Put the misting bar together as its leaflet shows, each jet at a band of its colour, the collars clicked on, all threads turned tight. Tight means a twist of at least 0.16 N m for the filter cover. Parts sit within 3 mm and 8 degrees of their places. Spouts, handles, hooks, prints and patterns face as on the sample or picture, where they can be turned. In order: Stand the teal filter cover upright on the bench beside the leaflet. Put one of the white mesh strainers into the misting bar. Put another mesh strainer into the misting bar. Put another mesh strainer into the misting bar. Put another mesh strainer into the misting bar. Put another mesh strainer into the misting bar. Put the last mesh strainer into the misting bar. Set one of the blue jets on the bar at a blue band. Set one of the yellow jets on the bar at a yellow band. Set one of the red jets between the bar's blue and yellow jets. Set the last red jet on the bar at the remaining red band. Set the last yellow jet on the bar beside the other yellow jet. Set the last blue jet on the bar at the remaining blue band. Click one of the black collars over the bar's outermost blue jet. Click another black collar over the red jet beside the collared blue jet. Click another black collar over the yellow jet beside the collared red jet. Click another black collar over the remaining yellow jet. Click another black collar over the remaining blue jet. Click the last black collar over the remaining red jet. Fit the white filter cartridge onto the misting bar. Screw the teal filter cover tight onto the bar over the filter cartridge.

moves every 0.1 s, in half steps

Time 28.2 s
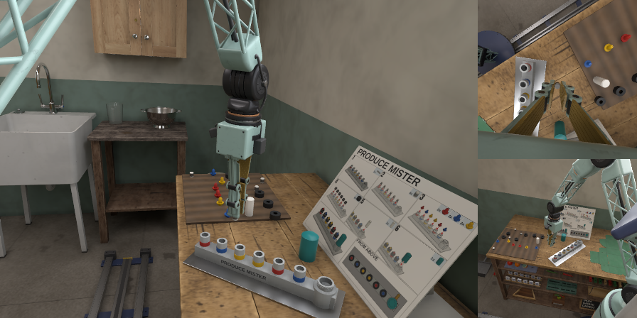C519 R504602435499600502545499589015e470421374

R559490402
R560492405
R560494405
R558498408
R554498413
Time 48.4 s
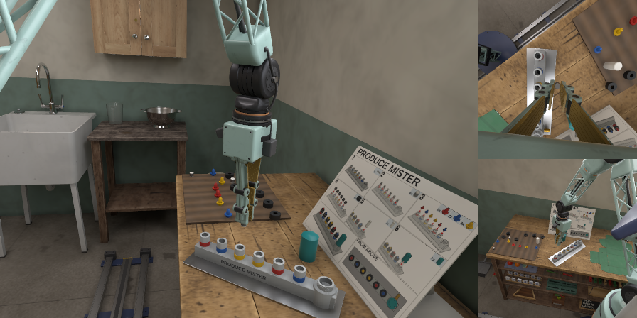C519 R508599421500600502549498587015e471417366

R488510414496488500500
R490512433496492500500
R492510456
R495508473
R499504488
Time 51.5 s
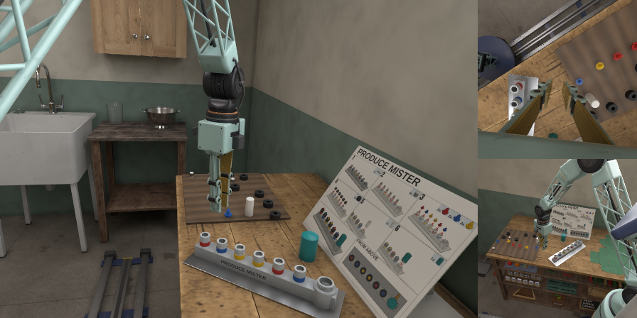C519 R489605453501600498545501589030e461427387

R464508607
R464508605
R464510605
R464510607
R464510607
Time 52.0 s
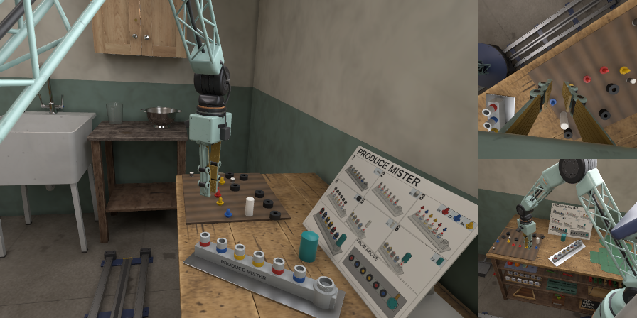C519 R479607480500600498545501589030e455439403

R464510605
R466512606
R465512608
R464512607
R464512605
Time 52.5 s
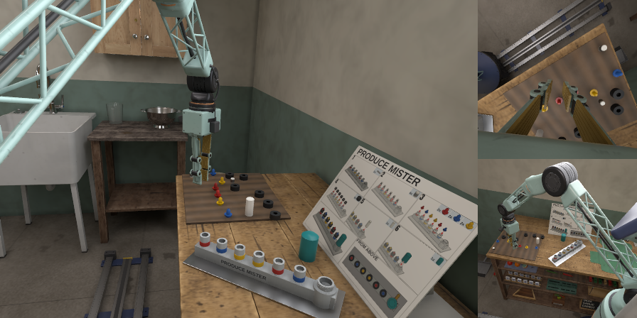C519 R469610508500600498545502589030e449454418

R464512605
R466512606
R468512602
R470512594
R473510578
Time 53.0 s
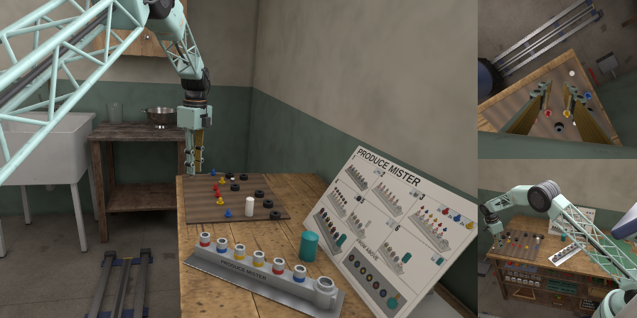C519 R460612535500600498545502589030e443475432

R481508562
R488506543
R493504528
R498502513
hold
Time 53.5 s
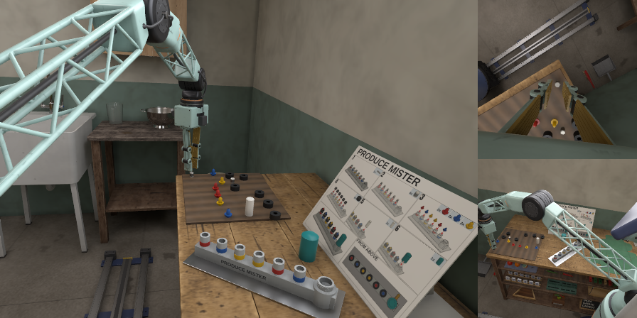C519 R456613545500600499545501589030e441485437

hold
hold
R501510498
R501520498
R503524499
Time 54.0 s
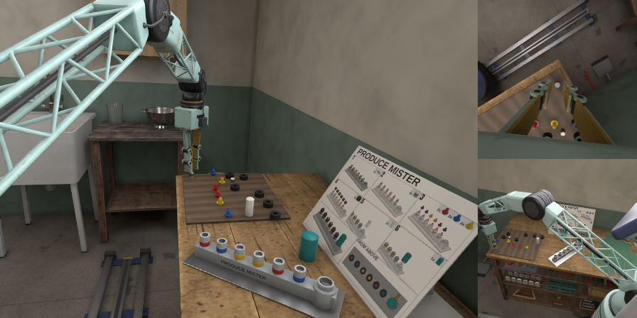C519 R456615545500600500545500589030e441485437

R502518501
R500508500
hold
hold
R500500500500500500482
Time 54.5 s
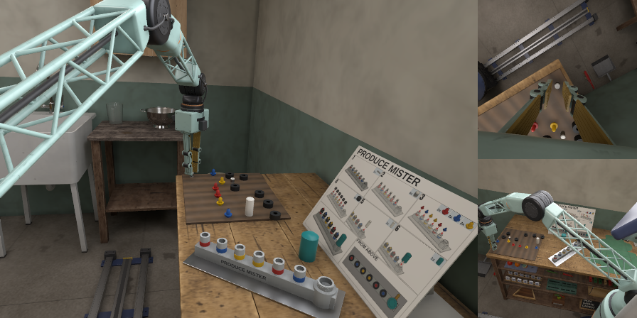C519 R456618545500600500545500589030e441486437

R500502500
hold
hold
hold
hold
R502494496500500500496
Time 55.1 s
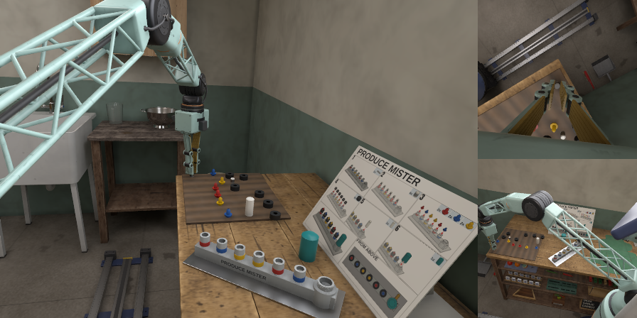C519 R456618545500600500545500589015e441486438

R503486488
R508480466
R515480441
R524478414
R529476399
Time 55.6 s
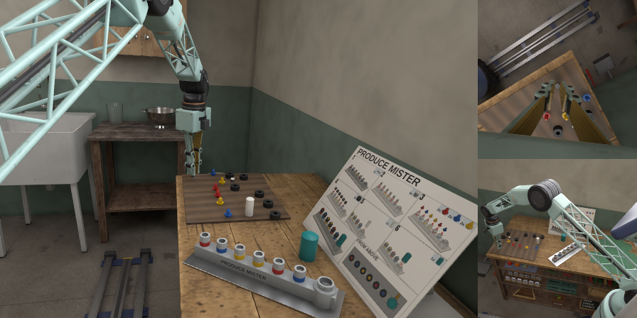C519 R461613530501600502545498589015e443472430

R531476391
R531478391
R529480390
R531482391
R531484391
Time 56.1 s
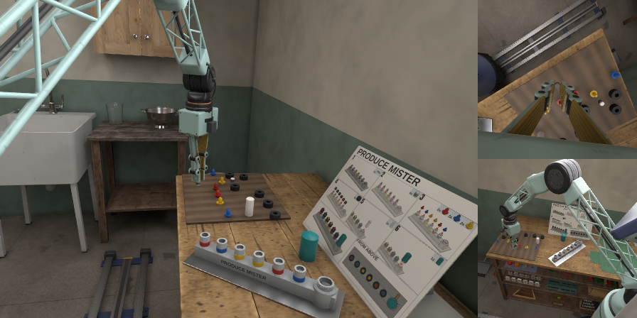C519 R469608501500600503545497589015e448448413

R531484391
R531484391
R531484391
R533486391
R532486389
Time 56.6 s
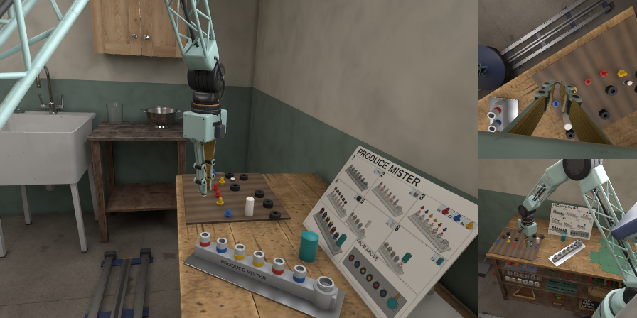C519 R477604472500600502545498589015e453433397

R532488389
R531488391
R531490391
R533490391
R532492389
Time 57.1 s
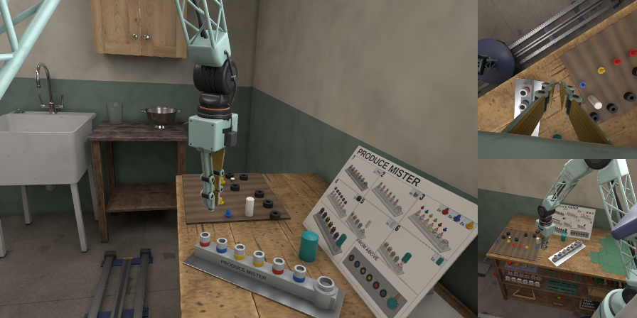C519 R486601443500600502545498589015e458421380

R531494391
R531496395
R530498401
R525502417
R518506435
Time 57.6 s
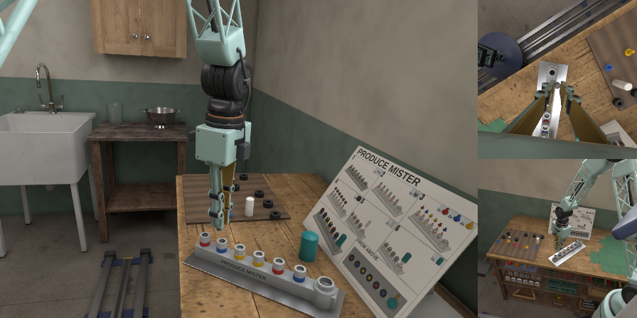C519 R493601417500600502545498589015e464414366

R514508458
R510506476
R505504489
hold
hold
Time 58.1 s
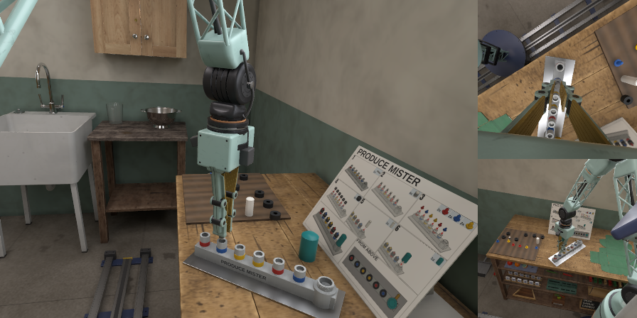C519 R495601412500600500545500589015e466413364

hold
R501506503
R501512503
R502518501
R500518500
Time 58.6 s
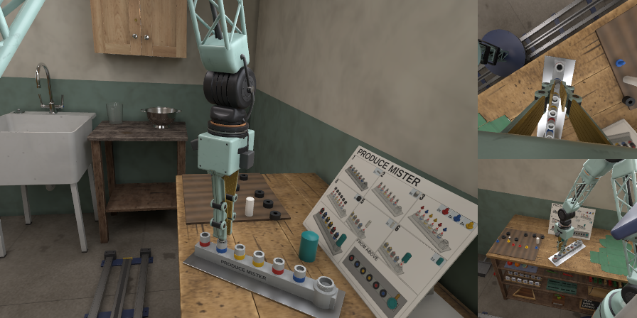C519 R495604413500600500545500589015e467415366

R500518500
R500516500500500500510
R500510500500500500508
hold
hold
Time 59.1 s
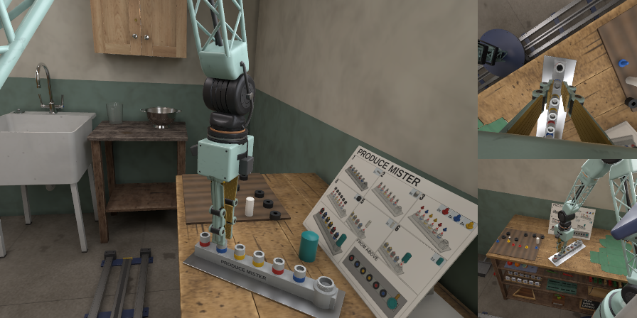C519 R495607413500600500545500589023e468416368

hold
hold
R500492504
R502486514500500500507
R501486538500496500500
R503492566500494500500
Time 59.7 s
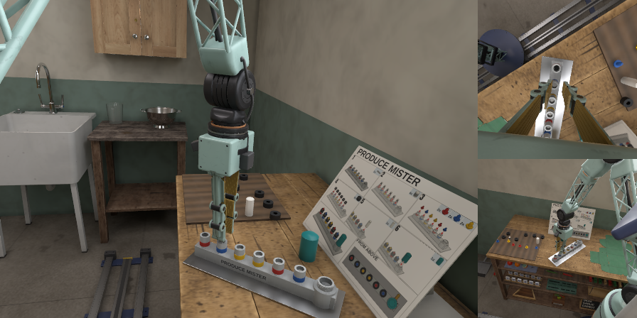C519 R495605416500600500544499590030e467416368

R505498591500492500500
R505500605500490500500
R504504611500488500500
R503506613502488501500
R506508612504488500500
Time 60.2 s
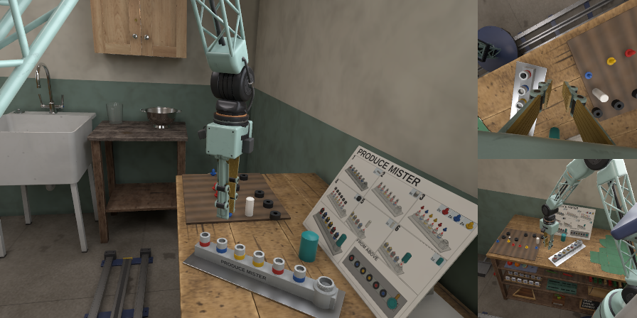C519 R496605443500600498536502593030e466425382

R506508612504488500500
R506508612504488500500
R506510612504488500500
R506512612505488498500
R506512612505490498500
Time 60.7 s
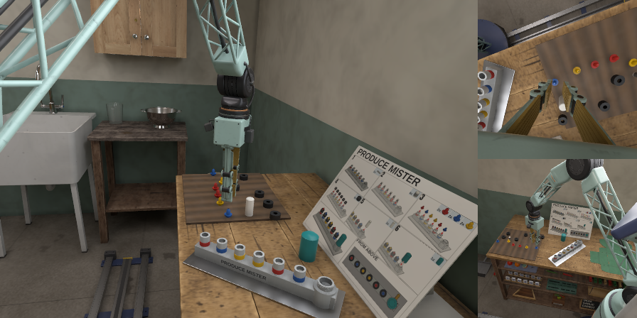C519 R497607473500600498525502597030e466438398

R505512614505490498500
R506512612504488500500
R506512612504488500500
R506514612505488498500
R505514614507488499500
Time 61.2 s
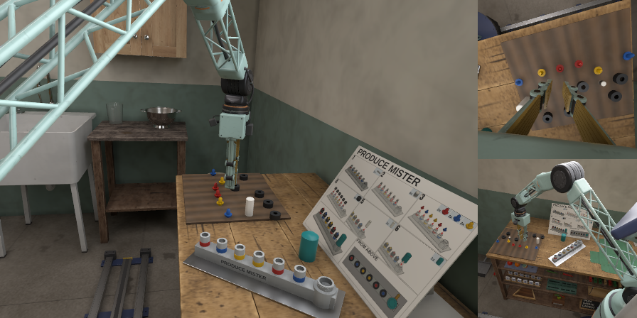C519 R498609503500600497515503599030e465456414

R506514612507488499500
R506514605505490498500
R506514598505490498500
R505512585505492498500
R506510565504494500500
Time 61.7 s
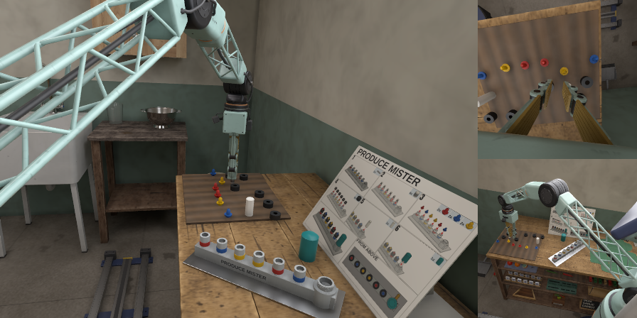C519 R498612529500600498506502600030e465479429

R503506544
R503506526
R501502512
hold
hold
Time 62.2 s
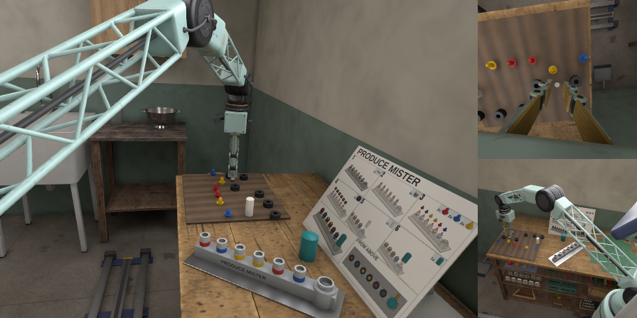C519 R499613536500600499504501600030e466486432

R500498500503500499500
hold
R500500500
R500504500
R500512500
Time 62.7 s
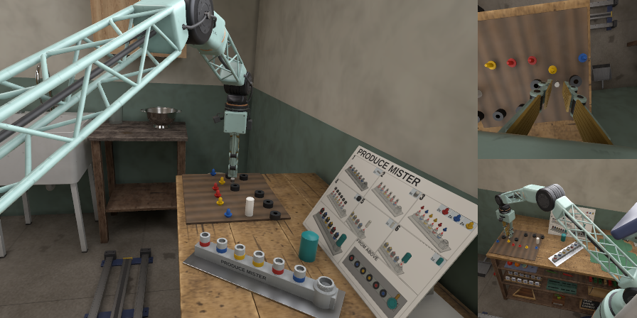C519 R499613536500600500504500600030e466485431

R501520498
R503522499
R502516501
R500508500
R500502500
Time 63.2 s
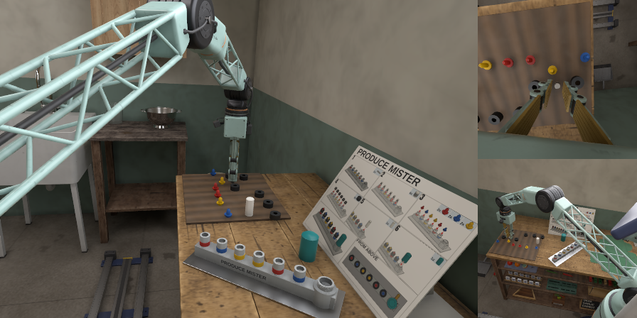C519 R499618536500600500504500600030e466487432

hold
R500500500500500500482
hold
hold
hold
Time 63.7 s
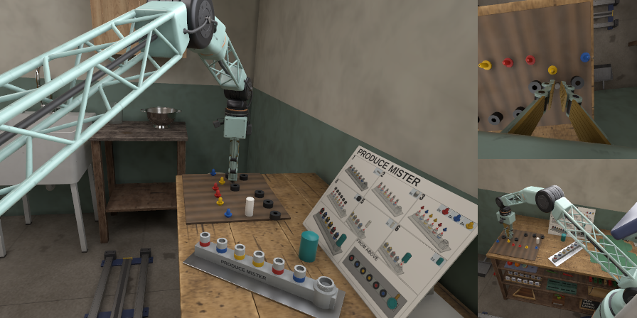C519 R499618536500600500504500600015e466487432

hold
hold
R499490497500500500496
R499476493
R496462467500504500500
R492458438500506500500
